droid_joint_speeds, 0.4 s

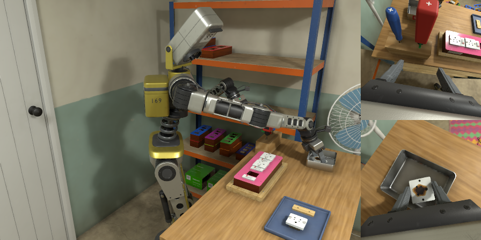R joints 76 14 -98 41 -105 45 29, 691 -156 37, 50 5 -87, 11 -99 0, 55. L joints 36 37 -43 134 -135 87 24, 397 71 163, 46 -42 -79, -68 -74 0, 86. Torso joints 472. Base. Camera -46 -1368 715, 6 93 -36, 100 -7 -1

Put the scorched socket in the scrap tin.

[0.00, 0.00, 0.00, 0.00, 0.00, 0.00, 0.00, 0.37, 0.00, 0.00, 0.00, 0.00, 0.00, 0.00, 0.00, 0.22, 0.000, 0.000, 0.000, 0.000]
